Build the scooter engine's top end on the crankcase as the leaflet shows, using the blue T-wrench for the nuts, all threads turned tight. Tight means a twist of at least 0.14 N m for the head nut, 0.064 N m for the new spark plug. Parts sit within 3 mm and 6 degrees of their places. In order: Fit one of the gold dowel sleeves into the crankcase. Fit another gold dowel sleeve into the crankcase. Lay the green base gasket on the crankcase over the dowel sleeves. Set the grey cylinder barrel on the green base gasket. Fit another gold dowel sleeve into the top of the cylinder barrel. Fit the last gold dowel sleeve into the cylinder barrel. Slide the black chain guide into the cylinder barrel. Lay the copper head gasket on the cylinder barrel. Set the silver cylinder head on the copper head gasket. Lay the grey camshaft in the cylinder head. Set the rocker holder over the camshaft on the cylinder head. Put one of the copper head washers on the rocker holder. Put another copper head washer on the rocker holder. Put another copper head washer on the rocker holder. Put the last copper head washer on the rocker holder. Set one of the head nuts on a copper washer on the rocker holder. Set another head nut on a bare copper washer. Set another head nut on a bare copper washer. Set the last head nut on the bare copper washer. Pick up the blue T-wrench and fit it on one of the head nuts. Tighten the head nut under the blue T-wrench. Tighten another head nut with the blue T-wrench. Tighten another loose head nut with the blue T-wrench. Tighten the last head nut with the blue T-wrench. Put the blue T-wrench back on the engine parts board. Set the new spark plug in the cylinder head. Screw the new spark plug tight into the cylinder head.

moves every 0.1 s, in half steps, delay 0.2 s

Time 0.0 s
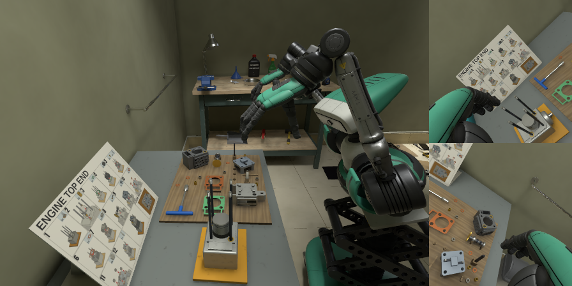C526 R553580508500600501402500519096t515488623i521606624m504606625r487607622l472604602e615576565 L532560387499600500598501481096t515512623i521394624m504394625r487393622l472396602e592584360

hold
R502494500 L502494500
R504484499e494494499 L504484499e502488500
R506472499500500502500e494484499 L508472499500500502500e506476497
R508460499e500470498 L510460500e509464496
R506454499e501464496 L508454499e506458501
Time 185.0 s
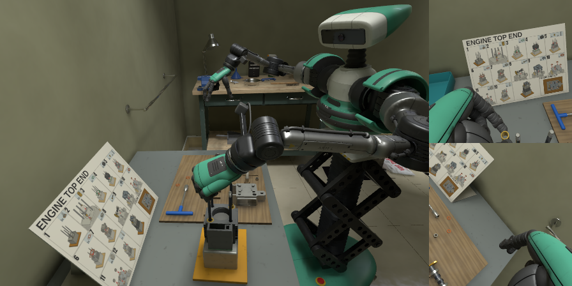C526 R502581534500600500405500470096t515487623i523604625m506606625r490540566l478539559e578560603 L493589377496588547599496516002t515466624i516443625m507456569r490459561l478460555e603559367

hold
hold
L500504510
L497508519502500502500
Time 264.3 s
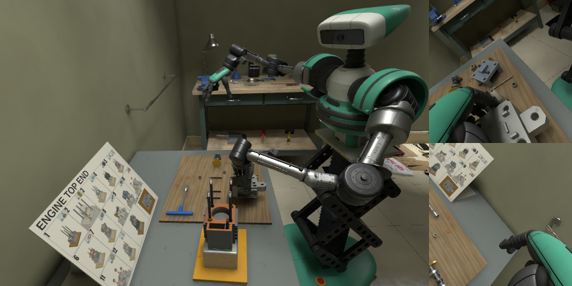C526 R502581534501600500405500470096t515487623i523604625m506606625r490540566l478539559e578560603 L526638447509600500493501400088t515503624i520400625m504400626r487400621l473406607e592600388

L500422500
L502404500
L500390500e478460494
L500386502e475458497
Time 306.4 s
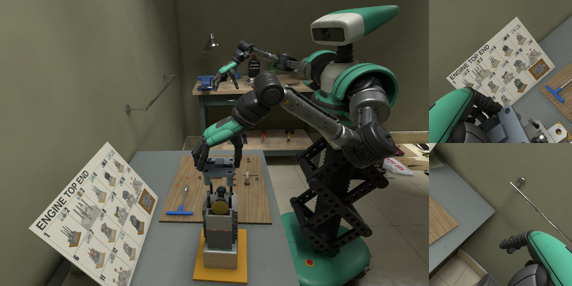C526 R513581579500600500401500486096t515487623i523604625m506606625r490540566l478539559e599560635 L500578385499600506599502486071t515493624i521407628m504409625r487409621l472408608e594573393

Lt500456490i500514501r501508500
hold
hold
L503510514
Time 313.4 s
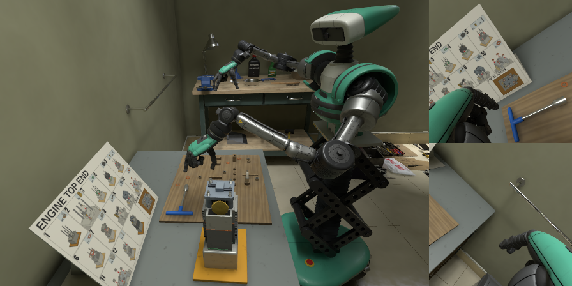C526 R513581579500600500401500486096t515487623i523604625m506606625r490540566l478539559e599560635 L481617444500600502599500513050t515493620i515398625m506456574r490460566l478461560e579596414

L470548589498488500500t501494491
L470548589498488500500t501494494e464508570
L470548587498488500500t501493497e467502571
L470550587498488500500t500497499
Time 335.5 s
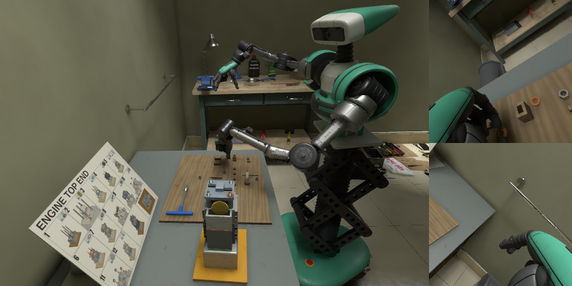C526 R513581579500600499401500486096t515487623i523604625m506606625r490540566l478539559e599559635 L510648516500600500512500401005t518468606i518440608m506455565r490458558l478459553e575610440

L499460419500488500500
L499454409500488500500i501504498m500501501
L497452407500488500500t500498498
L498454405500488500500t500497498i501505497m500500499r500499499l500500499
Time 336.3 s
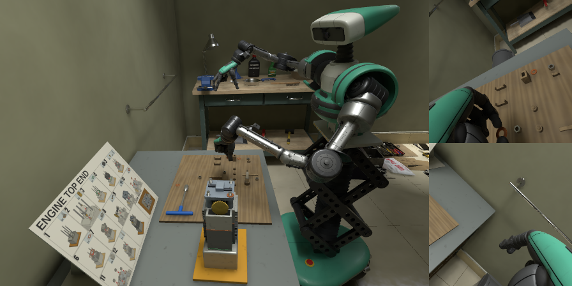C526 R513581579500600499401500486096t515487623i523604625m506606625r490540566l478539559e600559635 L509631481499600501528501404005t518468607i518440608m506455564r490457557l478459552e585605417

L496452405500486500500
L498452405500486500500
L498454405500488500500
L496452405500488500500t500497498i501505498
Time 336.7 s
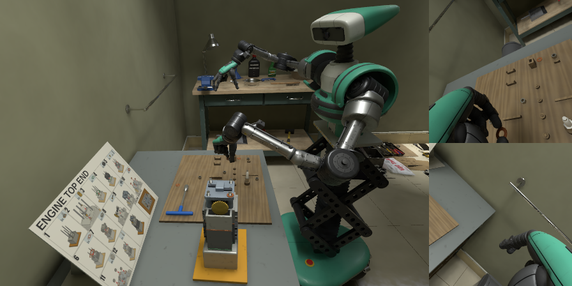C526 R513581579500600499401500486096t515487623i523604625m506606625r490540566l478539559e600559635 L509620460499600501537502407005t518468607i518440608m506455563r490457556l478459551e590599407

L496452405500488500500
L498452405500486500500t500499498i501503498m500500501l501500501
L498452405500486500500m500500502r500500501
L496452405500488500500t500499499l501500502
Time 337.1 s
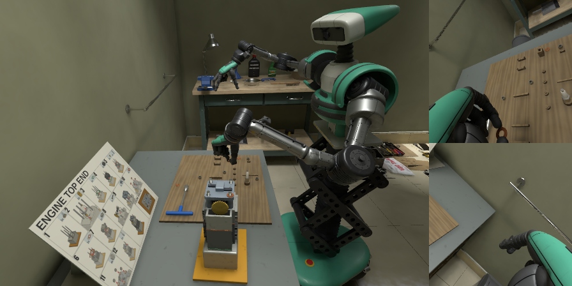C526 R513581579500600499401500486096t515487623i523604625m506606625r490540566l478539559e600559635 L508610439498600501546502411005t518468607i518440608m506455563r490457556l478459551e594592400

L496452405500488500500r500501502
L498452405500486500500
L498452405498486500500
L499452407498488500500t500498499i500504499m500501501
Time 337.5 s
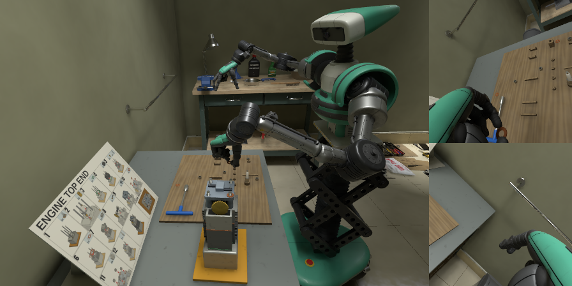C526 R513581579500600499401500486096t515487623i523604625m506606625r490540566l478539559e600559635 L508600418498600502554503416006t518468607i519440607m506455565r490458558l478459553e595586397

L498456415500488500500t500497498r500500499
L498466433500490500500t500498499
L499476451498494500500t500497498i501504498m500500499l500500499
L499488476i501505497m500499498r500499499
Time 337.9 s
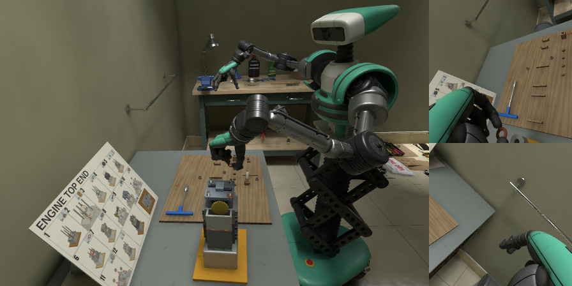C526 R513581579500600499401500486096t515487623i523604625m506606625r490540566l478539559e599559635 L507590399497600502562503422005t518468607i518440608m507456566r490458558l479459553e592579396

L501496494498498500500t500499498i501503498m500499499
hold
L500498500m500500501r500500501l501500501
hold
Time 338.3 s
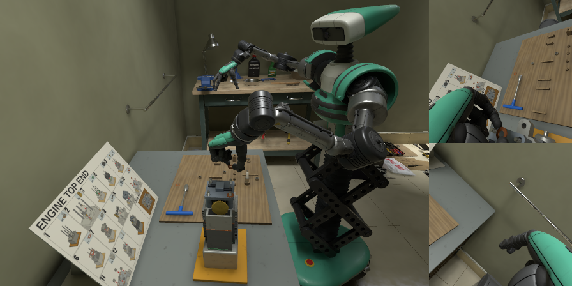C526 R513581579500600499401500486096t515487623i523604625m506606625r490540566l478539559e599559635 L507588394497600501564503423006t518468606i518440608m507455564r490457557l478459552e592578395

L500500500
L500502500
L502508500
L502514502
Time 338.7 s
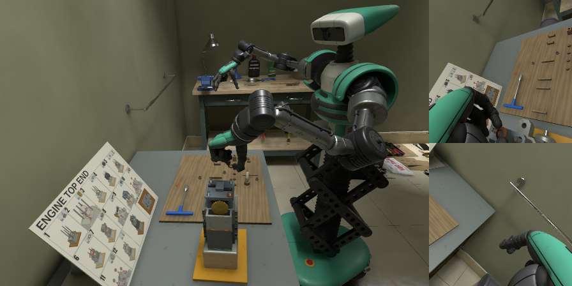C526 R513581579500600499401500486096t515487623i523604625m506606625r490540566l478539559e599559635 L507588394497600501564503423006t518468606i519440608m506455565r490458558l479459553e592578395

L502518502500500502500
L502520502e515506493
L502520500e515504493
L502520500
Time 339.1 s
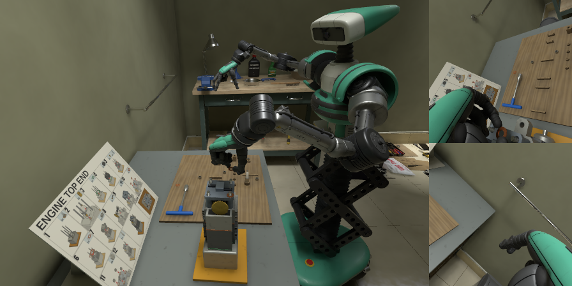C526 R513581579500600499401500486096t515487623i523604625m506606625r490540566l478539559e599559635 L508591395497600501564503423006t518468606i519440608m506455565r490458558l479459553e593579395

L502520502500500502500
L502516502
L502510500
hold
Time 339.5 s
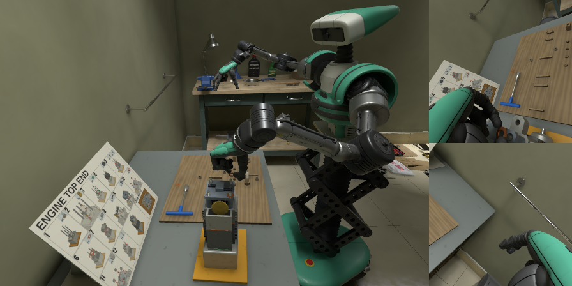C526 R513581579500600499401500486096t515487623i523604625m506606625r490540566l478539559e599560635 L508596395496600501564504423006t518468606i519440608m506455565r490458558l479459553e597581394

L498502500
L496506501
L496506501
L496506501
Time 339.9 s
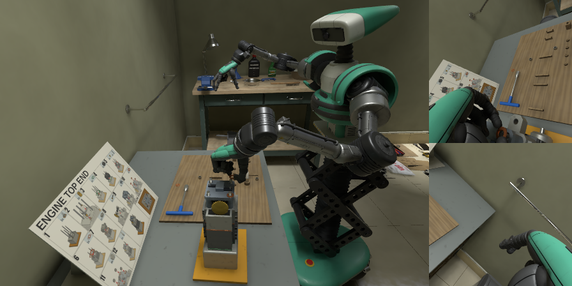C526 R513581579500600499401500486096t515487623i523604625m506606625r490540566l478539559e599560635 L508597395495600501564504423006t518468606i519440608m506455565r490458558l479459553e597581394

hold
hold
L500502500
L500508500
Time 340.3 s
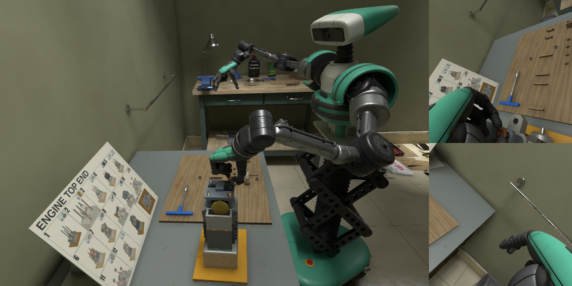C526 R513581579500600499401500486096t515487623i523604625m506606625r490540566l478539559e599560635 L507598395496600501564504423006t518468606i519440608m506455565r490458558l479459553e596581394

L502510500
L502510502
hold
Lt501499500m500500501
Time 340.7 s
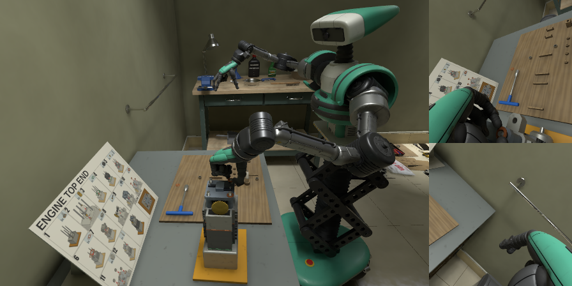C526 R513581579500600499401500486096t515487623i523604625m506606625r490540566l478539559e599560635 L507600395495600501564504423006t517468606i519440608m506455565r490458558l478459553e597582394

Li500501500m500500501
Lt500501500i500499500m500500499l500499500
Lt500502500i500498500m500500499l500500501
Lt500503501i500497500l500501500
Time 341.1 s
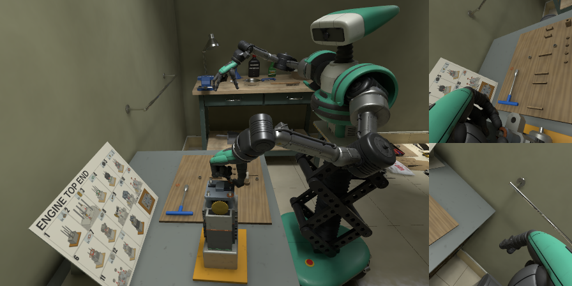C526 R513581579500600499401500486096t515487623i523604625m506606625r490540566l478539559e599560635 L507601395495600501564504423005t518468606i519440608m506455566r490458558l478459553e597582394

Lt499506501i499493500m500501504r500500502l500500501
Lt500504500m500500506l500500502
Li499496500m500501507r500503504l501502503
Lr500502504l501502503
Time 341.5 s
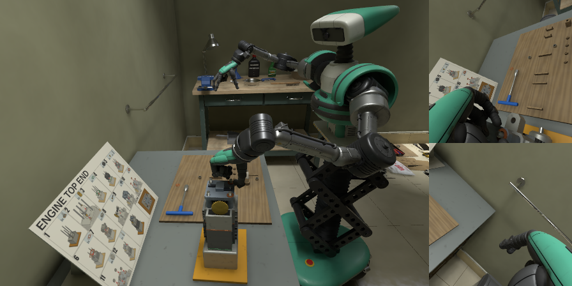C526 R513581579500600499401500486096t515487623i523604625m506606625r490540566l478539559e599560635 L507601395495600501564504423013t517473607i518434608m506456567r490458559l478459554e597582394

Lm500500503r500501504l501501503
Lr500500502l500500502
Lr500500502l500500502
hold
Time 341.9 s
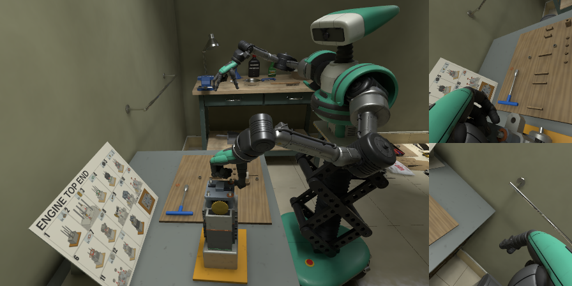C526 R513581579500600499401500486096t515487623i523604625m506606625r490540566l478539559e599560635 L507601395495600501564504423015t518474607i517432608m506456574r490460565l479461559e597582394

hold
L500480500
L498460502
L494462520500492500500
L483478540500482500500
L472502558500470498500
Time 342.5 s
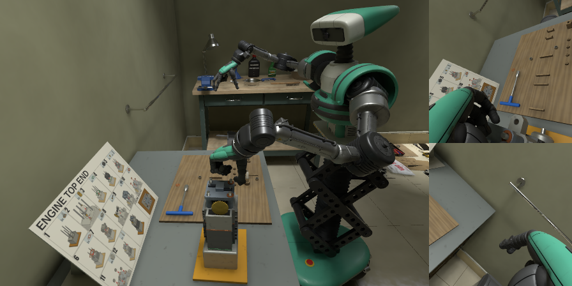C526 R513581579500600500401500486096t515487623i523604625m506606625r490540566l478539559e599560635 L507595395495600501564504424015t518474607i517432608m506456574r490460566l479461560e596580394

L467522573500464498500
L464532580500462498500
L464532580500462500500
L464532580500462500500
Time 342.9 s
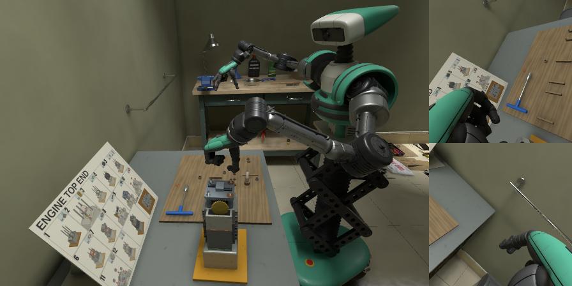C526 R513581579500600500401500486096t515487623i523604625m506606625r490540566l478539559e599560635 L501597409497600500580503440015t518474607i517432608m506456574r490460566l479461560e595584396

L464532580500462500500
L462532578500462500500
L462532578500460500500
L464532580500460498500
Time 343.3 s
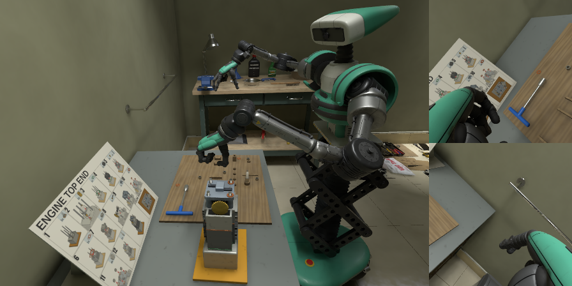C526 R513581579500600500401500486096t515487623i523604625m506606625r490540566l478539559e599560635 L493604426498600499594502465015t518474607i517432608m506456574r490460566l479461560e590590401

L464532580500462500500
L464536578500462500500
L465544574500462500500
L471566562500468500500
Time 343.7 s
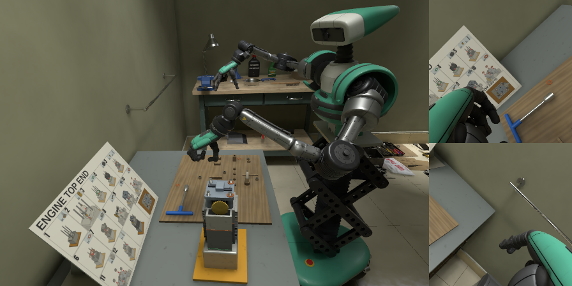C526 R513581579500600500401500486096t515487623i523604625m506606625r490540566l478539559e599560635 L486610441499600499599501490015t518474607i517432608m506456574r490460566l479461560e583593408

L480588546500478500500
L490602524500488500500
L497602507
L502582498
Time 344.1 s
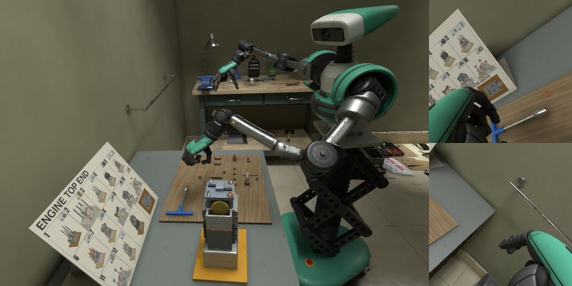C526 R513581579500600500401500486096t515487623i523604625m506606625r490540566l478539559e599560635 L479627455500600500599500514015t518474607i517432608m506456574r490460566l479461560e577601421

L504558497
L502530500
hold
hold
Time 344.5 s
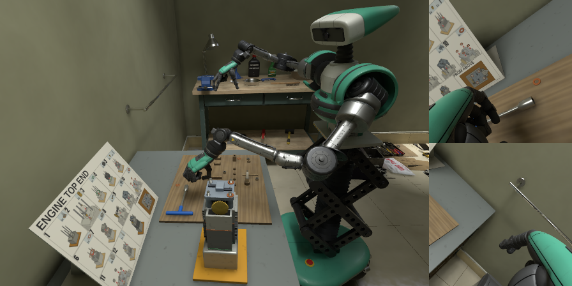C526 R513581579500600500401500486096t515487623i523604625m506606625r490540566l478539559e599560635 L479643455500600500599500515015t518474607i517432608m506456574r490460566l479461560e580605422

hold
hold
Le497490494
Le492474481
Le488458470
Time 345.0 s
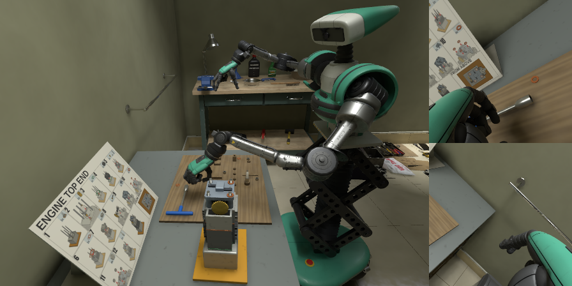C526 R513581579500600499401500486096t515487623i523604625m506606625r490540566l478539559e599560635 L479643455500600500599500515015t518474607i517432608m506456574r490460566l479461560e580605422

Le486452468
Le487450472
L500500498e485450476
Le486450480
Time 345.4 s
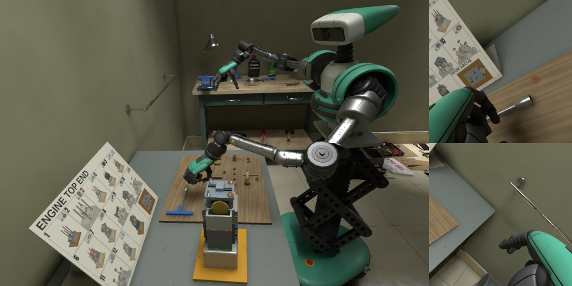C526 R513581579500600499401500486096t515487623i523604625m506606625r490540566l478539559e599560635 L479643456500600499599500515015t518474607i517432608m506456574r490460566l479461560e577595415

L502500498e486452482
Le487452486
L502500500500498498500e486452490
Le485450495
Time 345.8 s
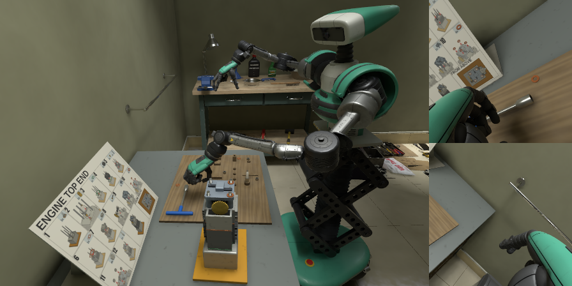C526 R513582579500600499401500486096t515487623i523604625m506606625r490540566l478539559e599560635 L479643455500600499599500515015t518474607i517432608m506456574r490460566l479461560e575585412

L500498498e487452496
Le489452498
Le488452502
Le487452507
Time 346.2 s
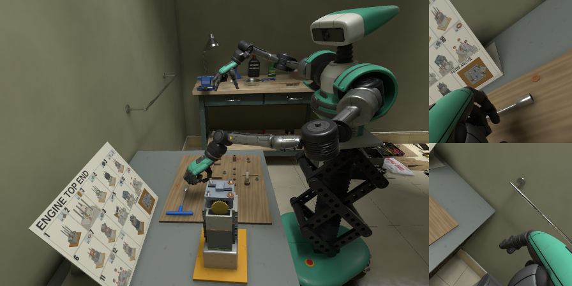C526 R513581579500600499401500486096t515487623i523604625m506606625r490540566l478539559e599560635 L479643455500600499599500515015t518474607i517432608m506456574r490460566l479461560e571574411

Le487452509
Le488452510
L500500500e490452512
L500498498e492472510
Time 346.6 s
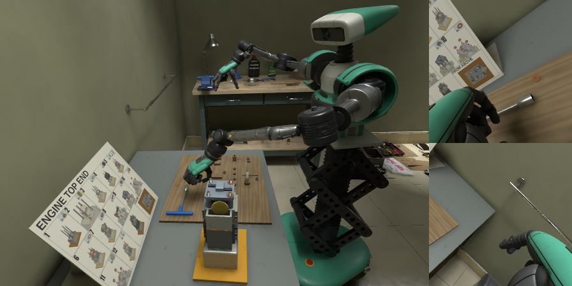C526 R513581579500600500401500486096t515487623i523604625m506606625r490540566l478539559e599560635 L479643455500600499599500515015t518474607i517432608m506456574r490460566l479461560e569564413

Le498492502
L502500500500500500500
hold
hold
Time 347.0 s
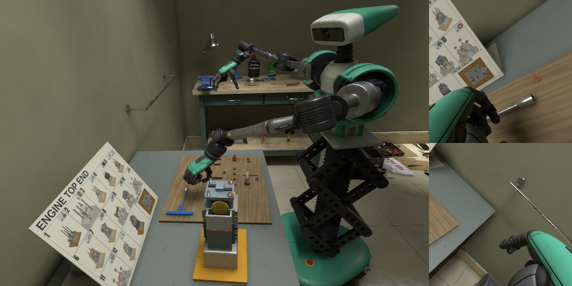C526 R513581579500600499401500486096t515487623i523604625m506606625r490540566l478539559e599560635 L479643455500600499599500515015t518474607i517432608m506456574r490460566l479461560e568560414

B501501498
B507506487
B516513471
B524519459
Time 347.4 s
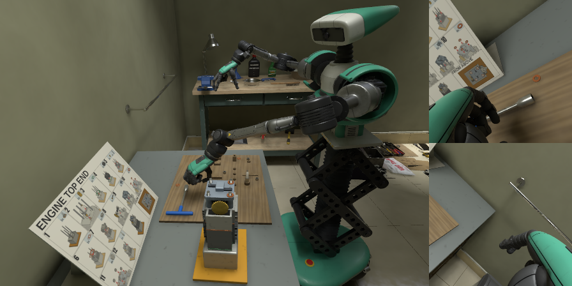C526 R513581579500600499401500487096t515487623i523604625m506606625r490540566l478539559e600560634 L478643456500600499599500514015t518474607i517432608m506456574r490460566l479461560e565560414

B527522454
B525520456
B518515467
B509507484
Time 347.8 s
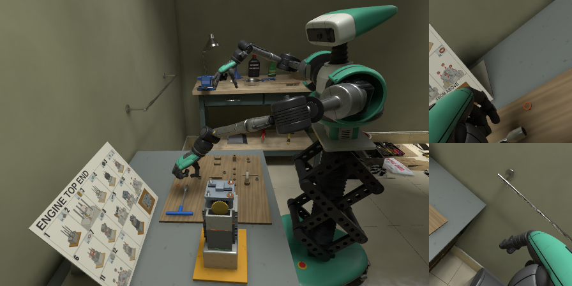C526 R511581585500600499400500497096t515487623i523604625m506606625r490540566l478539559e604560631 L464643466500600499600500504015t518474607i517432608m506456574r490460566l479461560e547560415

hold
hold
hold
hold
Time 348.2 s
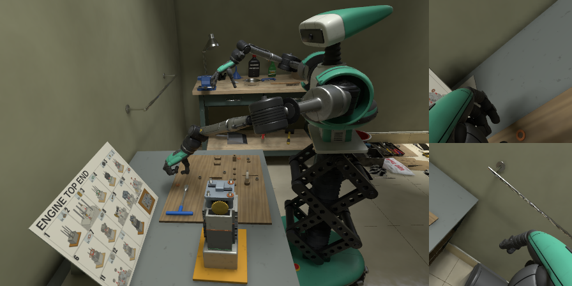C526 R511581589500600499400500503096t515487623i523604625m506606625r490540566l478539559e606560630 L456643474500600499600500498015t518474607i517432608m506456574r490460566l479461560e537560417

hold
hold
hold
hold
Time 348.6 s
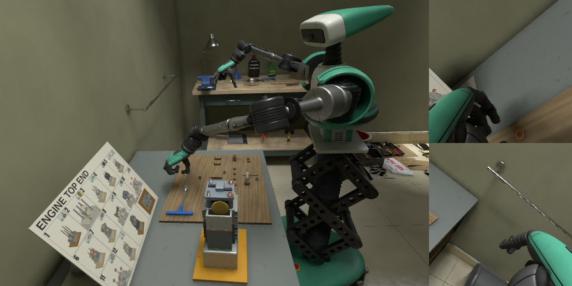C526 R511582589500600499400500503096t515487623i523604625m506606625r490540566l478539559e606560630 L456643473500600499600500498015t518474607i517432608m506456574r490460566l479461560e537560417

hold
L500516500
L500530500
L502536500502500500500
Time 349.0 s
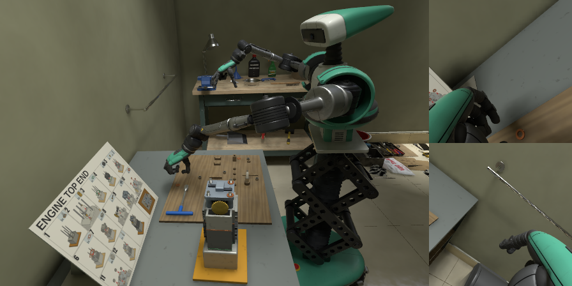C526 R511581589500600499400500503096t515487623i523604625m506606625r490540566l478539559e606560630 L456643473500600499600500498015t518474607i517432608m506456574r490460566l479461560e537561417

L502532500
L500520500
L500506500500500500500
hold
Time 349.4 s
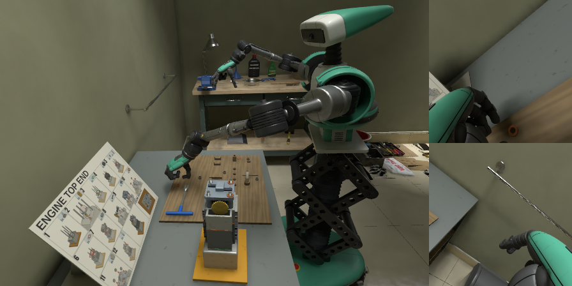C526 R511581589500600499400500503096t515487623i523604625m506606625r490540566l478539559e606560630 L457651473501600500600499498015t518474607i517432608m506456574r490460566l479461560e536564419

hold
hold
L493510503
L485522505
L489528504
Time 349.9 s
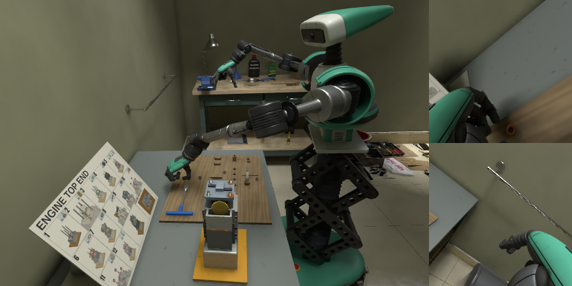C526 R511581589500600499400500503096t515487623i523604625m506606625r490540566l478539559e606560630 L456651473501600500600499498015t518474607i517432608m506456574r490460566l479461560e536565419

L494528503
L498522500
L502516500
L502508500
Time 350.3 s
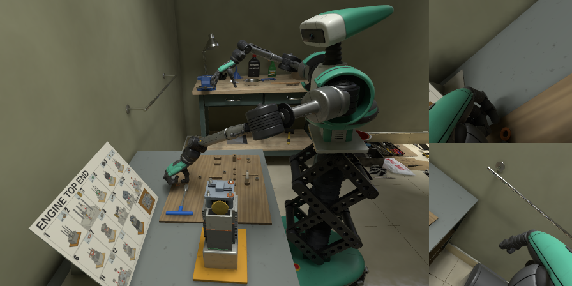C526 R511581589500600499400500503096t515487623i523604625m506606625r490540566l478539559e606560630 L454657474501600500600499498015t518474607i517432608m506456574r490460566l479461560e535569423

hold
hold
Lt500497500i500502501
Lt500495500i500505501
hold
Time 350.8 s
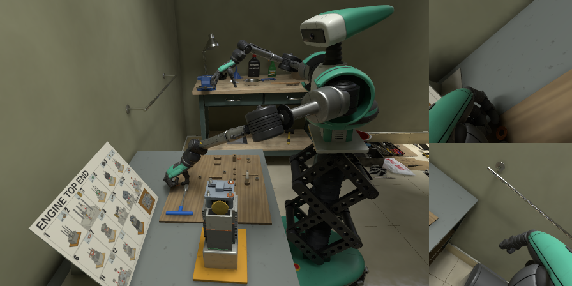C526 R511581589500600499400500503096t515487623i523604625m506606625r490540566l478539559e606560630 L454658474500600500600500498015t518474607i517432607m506456574r490460566l479461560e535569423

Lt500497500i501505500
Li501505500
Lt500498500i501505500
Lt500498500i500504501
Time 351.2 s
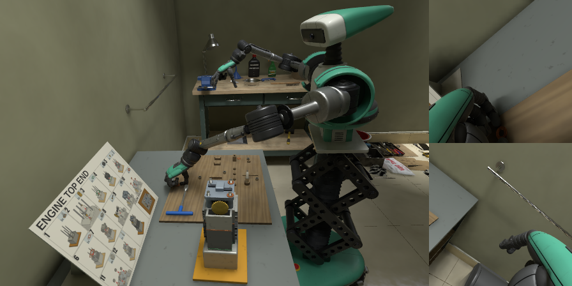C526 R511581589500600499400500503096t515487623i523604625m506606625r490540566l478539559e606560630 L454658474500600500600500498007t518469607i518438608m507456574r490460566l479461560e535569423

Lt500501499i500501500
Lt500498498i500503498m500500499r500500499l500500499
Lt501495497i501505497m500500497r500500497l500500497
Lt501493497l501500497
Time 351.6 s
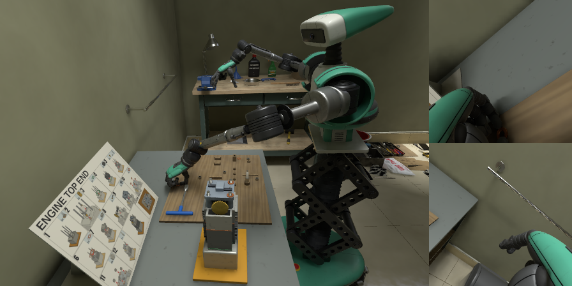C526 R511581589500600499400500503096t515487623i523604625m506606625r490540566l478539559e606560630 L454658474500600500600500498006t518469607i518441608m507456574r490460566l479461560e535569423

L500502500t500494497i501506497m500500497r500500497
Lm500500497r500500497l501499498
Lm500500497l500500498
Lm500500497r500500497l500500498
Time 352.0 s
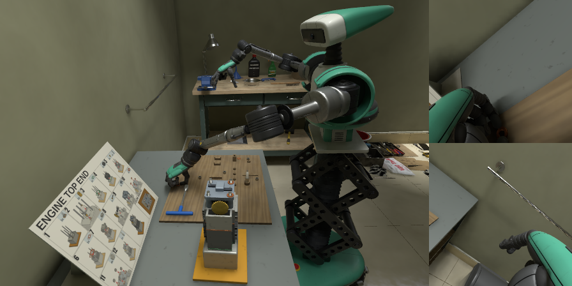C526 R511581589500600499400500503096t515487623i523604625m506606625r490540566l478539559e606560630 L454658474500600500600500498005t518468607i518440607m507456570r490460562l479461556e535569423

Lm500500497l500500498
L500500500m500500497r500499497l500499498
L500494500e498490502
L500486500m500499497l500499498
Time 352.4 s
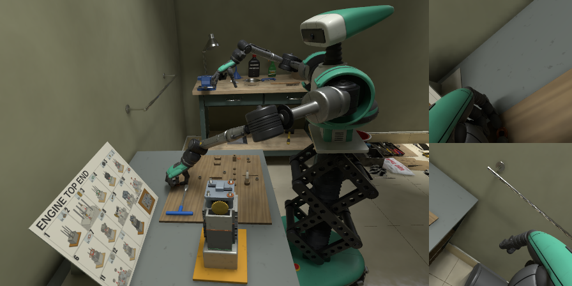C526 R511581589500600499400500503096t515487623i523604625m506606625r490540566l478539559e606560630 L454658474500600500600500498005t518468607i518440607m507456567r491460559l479460554e535569423

L498472500r499499499
L500462498
L500460500
L500466500r500499499l500499499
